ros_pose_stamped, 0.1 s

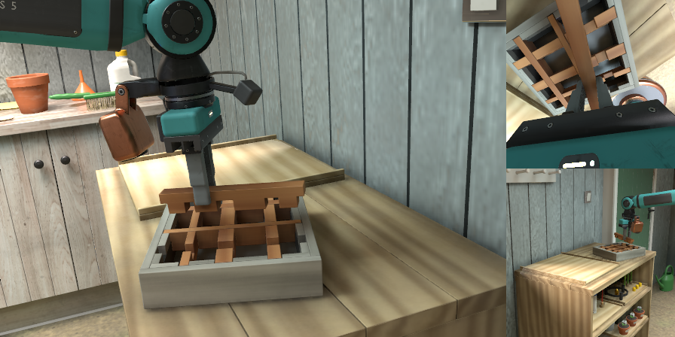R 680 -70 118, 5 -2 -100, -54 -84 -1, 21. Camera 514 -702 348, 34 89 -30, 92 -37 -8
pose: {position: {x: 0.6795, y: -0.0701, z: 0.1176}, orientation: {x: 0.960, y: -0.280, z: 0.024, w: 0.002}}
gripper: {position: 0.0212}

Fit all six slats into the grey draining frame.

pose: {position: {x: 0.6655, y: -0.1026, z: 0.0976}, orientation: {x: 0.982, y: -0.187, z: 0.027, w: 0.005}}
gripper: {position: 0.0004}
